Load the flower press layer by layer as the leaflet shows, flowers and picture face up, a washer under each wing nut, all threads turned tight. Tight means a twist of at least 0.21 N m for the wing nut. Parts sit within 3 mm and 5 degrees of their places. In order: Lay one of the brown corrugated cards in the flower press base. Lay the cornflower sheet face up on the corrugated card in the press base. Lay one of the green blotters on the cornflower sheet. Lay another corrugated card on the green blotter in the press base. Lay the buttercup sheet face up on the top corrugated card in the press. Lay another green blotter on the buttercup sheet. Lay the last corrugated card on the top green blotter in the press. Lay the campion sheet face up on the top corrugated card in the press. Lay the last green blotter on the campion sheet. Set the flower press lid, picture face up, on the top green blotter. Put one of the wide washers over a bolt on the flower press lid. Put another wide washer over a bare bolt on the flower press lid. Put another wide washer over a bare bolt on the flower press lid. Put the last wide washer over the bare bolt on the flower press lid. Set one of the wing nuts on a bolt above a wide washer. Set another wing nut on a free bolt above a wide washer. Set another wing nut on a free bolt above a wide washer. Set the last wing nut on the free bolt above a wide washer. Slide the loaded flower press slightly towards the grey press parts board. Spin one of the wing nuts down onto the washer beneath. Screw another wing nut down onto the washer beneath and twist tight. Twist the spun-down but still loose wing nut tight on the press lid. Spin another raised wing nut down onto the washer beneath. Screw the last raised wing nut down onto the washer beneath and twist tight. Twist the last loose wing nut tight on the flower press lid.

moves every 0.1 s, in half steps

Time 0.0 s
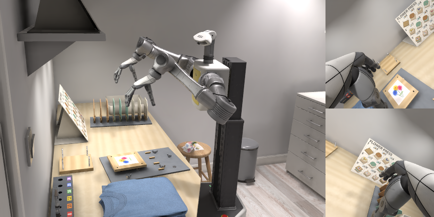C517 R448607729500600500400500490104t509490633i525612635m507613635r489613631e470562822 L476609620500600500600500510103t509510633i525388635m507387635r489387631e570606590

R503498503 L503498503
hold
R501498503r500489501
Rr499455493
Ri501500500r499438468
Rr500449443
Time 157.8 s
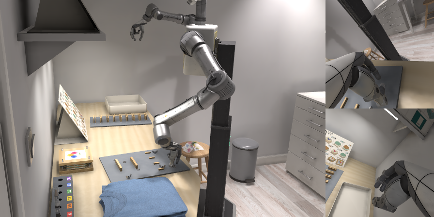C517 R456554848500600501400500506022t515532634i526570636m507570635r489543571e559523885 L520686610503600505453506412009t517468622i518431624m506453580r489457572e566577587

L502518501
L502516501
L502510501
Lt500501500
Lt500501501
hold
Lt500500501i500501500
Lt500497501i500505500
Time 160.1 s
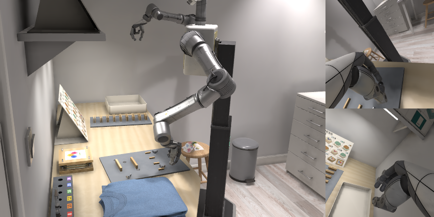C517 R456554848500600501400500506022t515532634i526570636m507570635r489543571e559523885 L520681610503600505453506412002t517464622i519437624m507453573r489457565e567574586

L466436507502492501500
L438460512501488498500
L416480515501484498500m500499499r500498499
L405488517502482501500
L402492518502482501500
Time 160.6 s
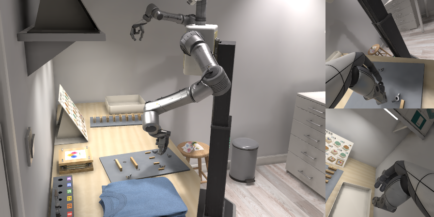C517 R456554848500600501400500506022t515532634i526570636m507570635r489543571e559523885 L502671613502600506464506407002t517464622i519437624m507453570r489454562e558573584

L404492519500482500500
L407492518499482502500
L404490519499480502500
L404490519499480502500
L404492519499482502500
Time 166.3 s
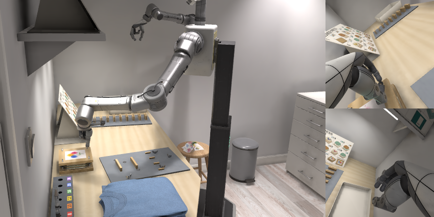C517 R456554848500600501400500506022t515532634i526570636m507570635r489543571e560523885 L406672632497600504528505404002t517463622i519437624m507452570r489454562e495598607

L499504502
hold
hold
hold
L502500501
L501504503
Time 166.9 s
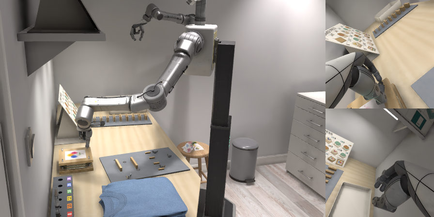C517 R456554848500600501400500506022t515532634i526570636m507570635r489543571e560523885 L406673632497600504528505404002t517463622i519437624m507452570r489454562e495599608

L501506503
L502506501
L502504501
hold
hold
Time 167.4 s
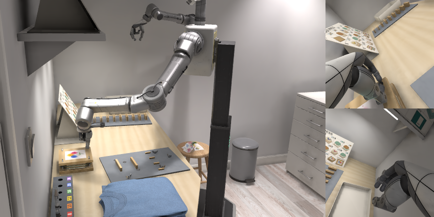C517 R456554848500600501400500506022t515532634i526570636m507570635r489543571e560523885 L406674633497600504528505404002t517463622i519437624m507452570r489454562e494599609

hold
L502502501t501497499i500502499
L502508501t500501500i500501500
L502508501i500499500
Lt500501500
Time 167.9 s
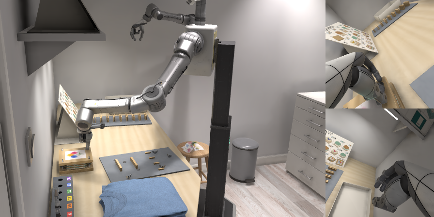C517 R456554848500600501400500506022t515532634i526570636m507570635r489543571e560523885 L406676633497600504528505404003t517464622i519437624m507452570r489454562e494600609

L500496500t500502500i500496500m500500502r500501501
L503490499t499505500i499494500m500501505r500502505
L503484499t500504500m500500506r500502507
L503480499m500500506r500501506
L502474501m500500505r500500504
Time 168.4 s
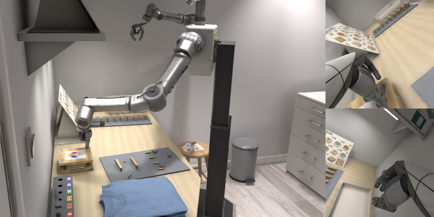C517 R456554848500600501400500506022t515532634i526570636m507570635r489543571e560523885 L406673632497600504528504404010t517468622i518431624m507453577r489456569e494599608

L506470500m500500502r500500502
L530474494500498500500m500500502
L558482487501496498500r500500501e555486460
L579494481503492499500
L589506476502492501500
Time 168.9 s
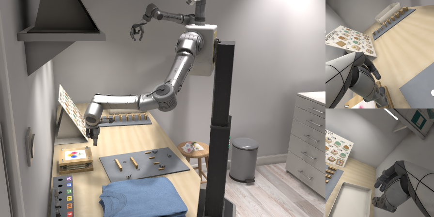C517 R456554848500600501400500506022t515532634i526570636m507570635r489543571e560523885 L419668629497600504532505405010t517469622i518430624m507453580r489456571e506596599

L593514476502492501500
L593516478503492499500
L593516478503492499500
L591516477503492499500
L591516477503490499500
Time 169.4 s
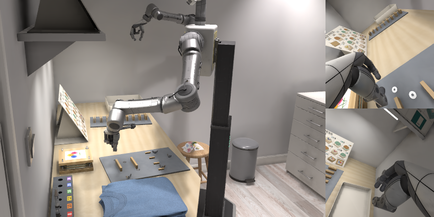C517 R456554848500600501400500506022t515532634i526570636m507570635r489543571e560523885 L444673623497600505539506408010t517469622i518430624m507453580r489456571e531593592

L588518478501492498500
L572534483501492498500
L546546491502492501500
L523534495
L507512498
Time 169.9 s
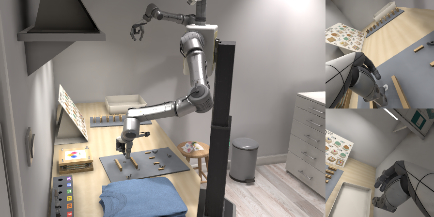C517 R456554848500600501400500506022t515532634i526570636m507570635r489543571e559523885 L457681620496600506545507411010t517469622i518430624m507453580r489456571e545594592

hold
hold
L503498499
hold
L502502501
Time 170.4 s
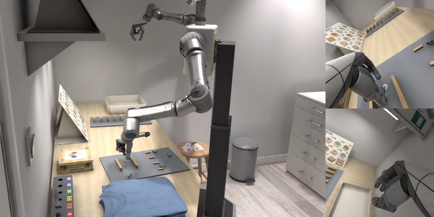C517 R456554848500600501400500506022t515532634i526570636m507570635r489543571e559523885 L457681620497600506545507411010t517469622i518430624m507453580r489456571e545594592

L499514504501498498500
L496524505
L497526503498500499500
L501522503
L502518501
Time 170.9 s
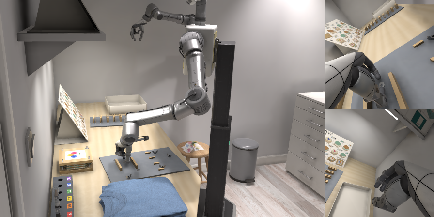C517 R456554848500600501400500506022t515532634i526570636m507570635r489543571e559523885 L456688621498600505545506411010t517469622i518430624m507453580r489456571e543598594

L503514499
L503508499
hold
L502502501
hold
Lt500499501i500502500
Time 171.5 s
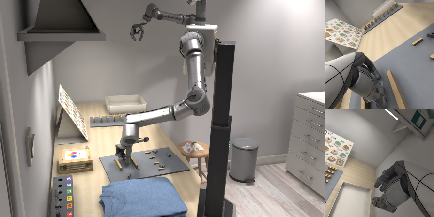C517 R456554848500600501400500506022t515532634i526570636m507570635r489543571e559523885 L456689620498600505545506411010t517468622i518431624m507453580r489456571e543599595

Lt501496501i500505500
hold
Lt501495500i501505500
Lt501495500i501505500
Lt501495500i501505500
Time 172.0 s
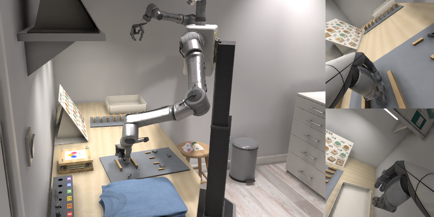C517 R456554848500600501400500506022t515532634i526570636m507570635r489543571e559523885 L456689621498600505545506411002t517463622i519437624m507453580r489456571e542599595

Lt501495500i500505500
Lt500498499i500502499
Lt500495498i500505497m500500498r500500498
Lm500500496r500500497
Lt501494498r500500497
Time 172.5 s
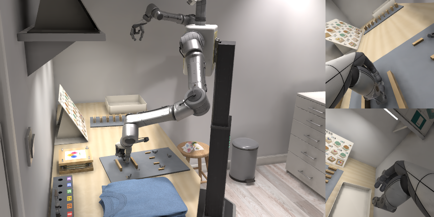C517 R456554848500600501400500506022t515532634i526570636m507570635r489543571e559523885 L456689621498600505545506411002t517463622i519437624m507453577r489456569e543599595

L503494499m500500497r500500497
L503486499t500494499m500500497r500500497
L503480499t500495499m500500497r500500497
L503472499t500497499i501504499m500500497r500499497
L500448500r500499499
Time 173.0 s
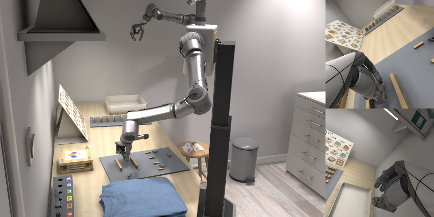C517 R456554848500600501400500506022t515532634i526570636m507570635r489543571e559523885 L456683620498600505545506411002t517463623i519437624m507453572r489455564e544597593

L494426498502498501500m500499500
L475432487502494501500t500496499
L452450479500490500500e469478487
L432468471500484500500e451490493
L421478466500482500500
